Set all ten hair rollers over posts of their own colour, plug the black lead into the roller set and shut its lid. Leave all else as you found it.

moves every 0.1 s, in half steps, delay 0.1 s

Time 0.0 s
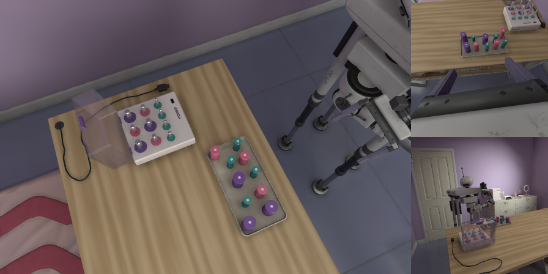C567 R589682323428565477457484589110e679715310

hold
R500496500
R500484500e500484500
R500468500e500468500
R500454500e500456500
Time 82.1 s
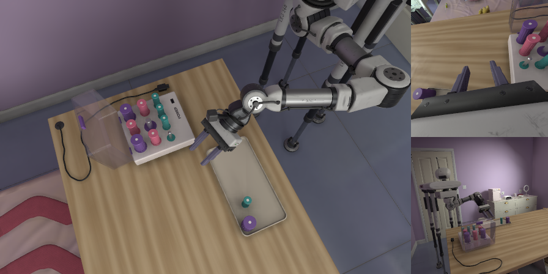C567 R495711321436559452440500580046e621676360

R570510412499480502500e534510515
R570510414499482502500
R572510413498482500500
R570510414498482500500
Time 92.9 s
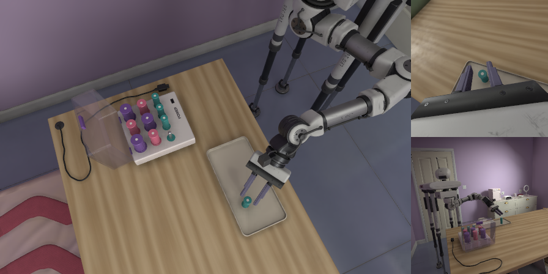C567 R529718293452559435420499559032e639680369

hold
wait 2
R496508499
R491520496
R491538496
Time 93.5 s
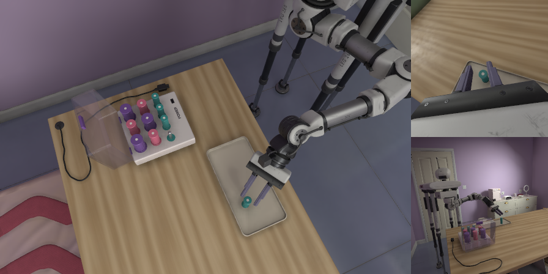C567 R529719293452559435420499559032e639680369

R495548497
R500544498
R500532500
R500518500e502506500
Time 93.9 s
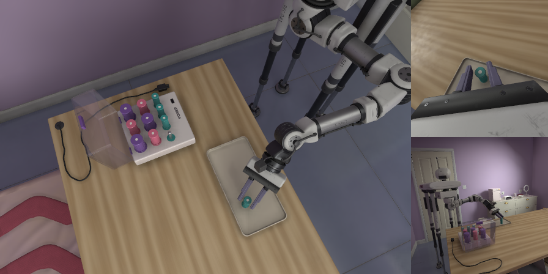C567 R528727292452559435420499559032e638686368

R500510500
hold
hold
R500500500500500500468
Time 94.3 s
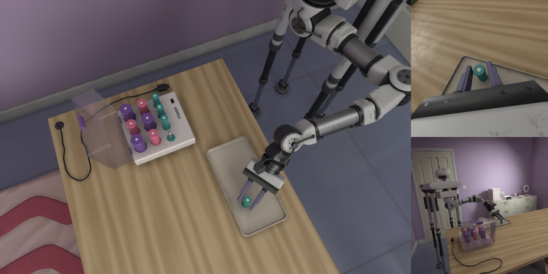C567 R528730292452559435420499559032e638687367

hold
hold
hold
hold
hold
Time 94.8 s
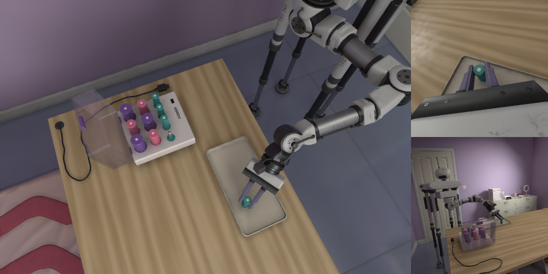C567 R528730292452559435420499559023e638687367

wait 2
R500484500
R500466500
R500434502
R497412503
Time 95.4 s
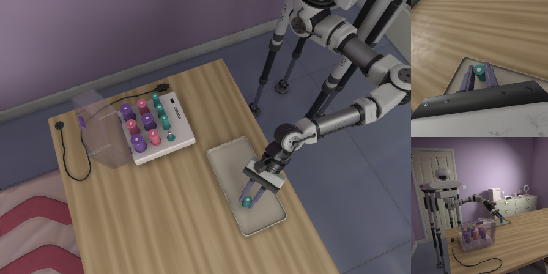C567 R528727292452559435420499559022e638685368

R483402516e487434507
R465410533e478438503
R443434553500510498500e475454498
R425458567500520500500e471474490
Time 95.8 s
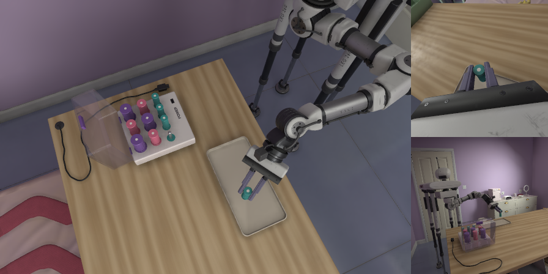C567 R525708296452559435420499559022e636673369

R419478575500524500500e470486487
R417490577500524500500e465492484
R416494579500524500500e460494481
R416496579500524500500e456494480
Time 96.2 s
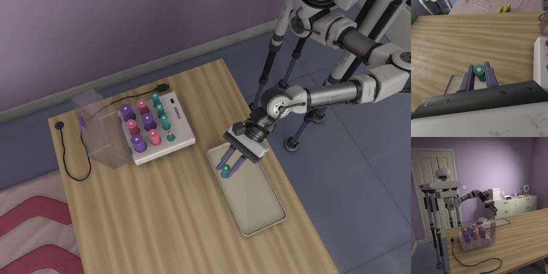C567 R508702310443559443429500571022e629669366

R416496579500524500500e452494479
R416496579500524502500e448496479
R416496579500524502500e444496480
R416496581500524500500
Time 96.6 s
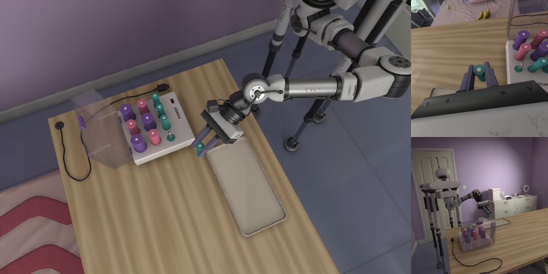C567 R491701327434559454443500582022e619668362

R420496579500522500500
R427496573500522500500
R445496554500516500500
R463498533500510500500
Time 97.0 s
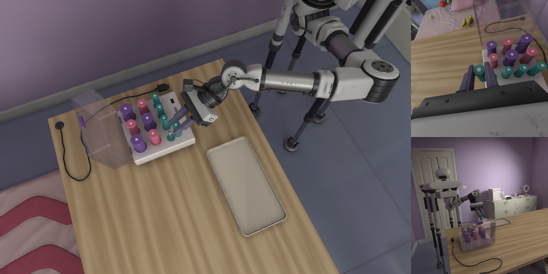C567 R474700343427559465457500590022e607667358

R481498517500506500500
hold
hold
R500500500
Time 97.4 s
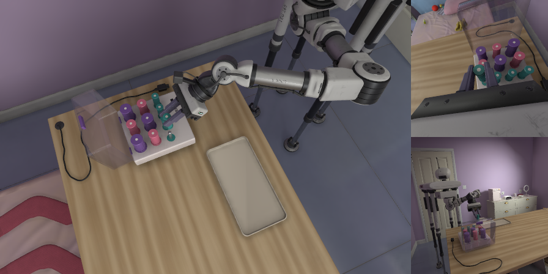C567 R469700348426559469462500592022e602667357

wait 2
R499514496
R499530494
R497542495e499518494
R497546497e499518494
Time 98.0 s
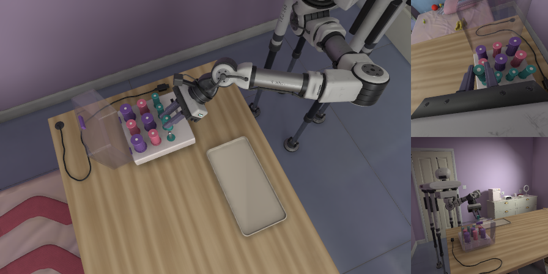C567 R468703347426559469461500592022e602669356

R500552498
R500556498
R500550498
R500540500
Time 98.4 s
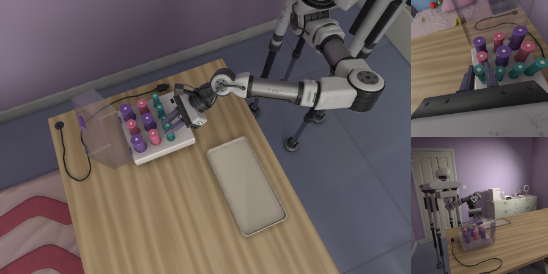C567 R468714347426559469462500592022e601674355

R500524500
R500514500500500502511
hold
R500502500500500500500
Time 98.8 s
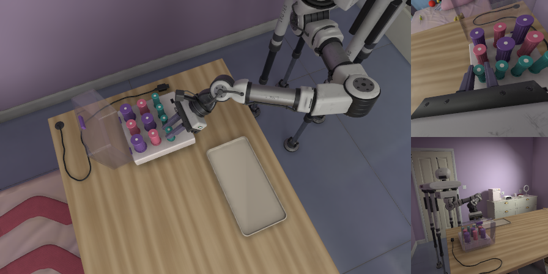C567 R468720347425559469462500592022e601679354

hold
hold
hold
hold
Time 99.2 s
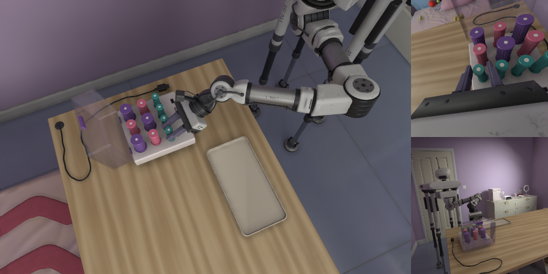C567 R468720347425559469462500592033e601679354

hold
R502484500
R503466503500500500504
R501446520501500498500e496452511
R497442538503500493500e485442514
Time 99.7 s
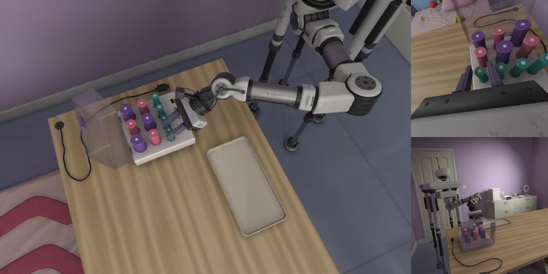C567 R468715347425559469461500592033e602677354

R494458551506500482500e465450510
R491484560510502471500e445474503
R489500568512502464500e431478502
R490508572514502462500e420492500
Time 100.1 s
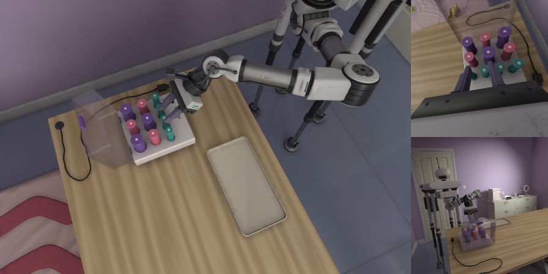C567 R467708358435571473462500593037e595668356

R490508570512502462500e416500501
R491508566512502464500e417496507
R490508564514502464500
R492506563514502464500e416492518
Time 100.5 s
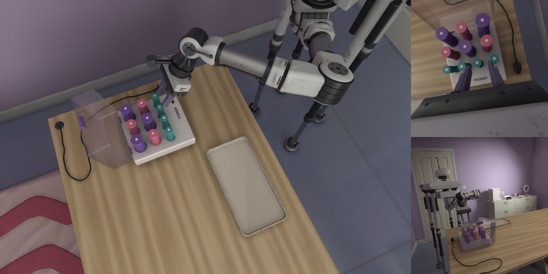C567 R465710373456588482464501593037e579666357

R493506565512502464500e411510517
R493506565512502464500e412510521
R492506563512502464500
R494506561512502464500
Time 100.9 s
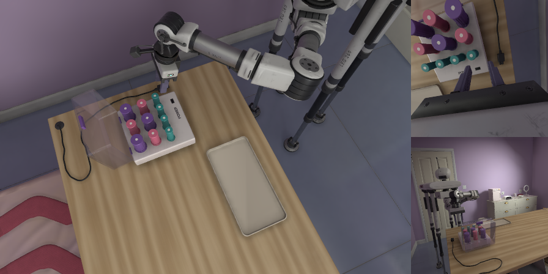C567 R463711386480598491466502594037e561666360

R492510555512500464500
R493516547514500464500
R493522541514502464500e429508539
R494528534512502464500e432512541
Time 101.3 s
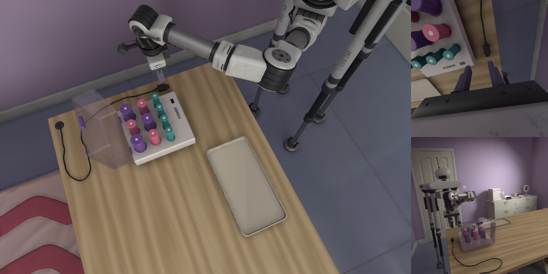C567 R461714397507600501467501594037e544666367

R492532527512502464500
R492538518512502464500
R492546508512502464500e440534541
R493546504513502466500e447526543
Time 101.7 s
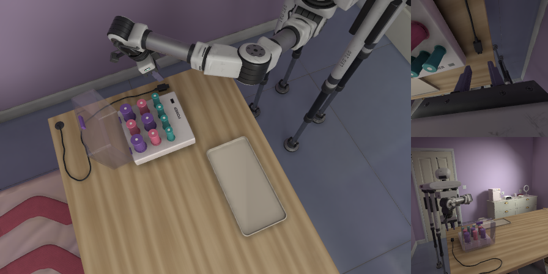C567 R460722402533594510469501595037e530671376

R494536501509500475500e459516536
R496524501505500485500e475510524
R500512498e490502511
R500504498501500498500e497494507
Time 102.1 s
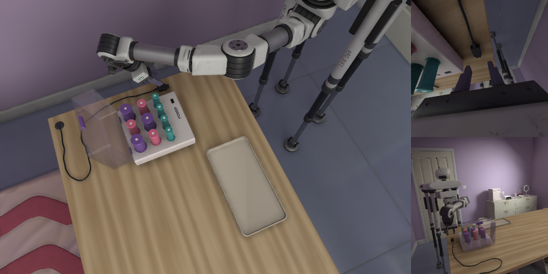C567 R459728403547587515470500595037e521675383

hold
hold
R500500500
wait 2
R500514498e500496502
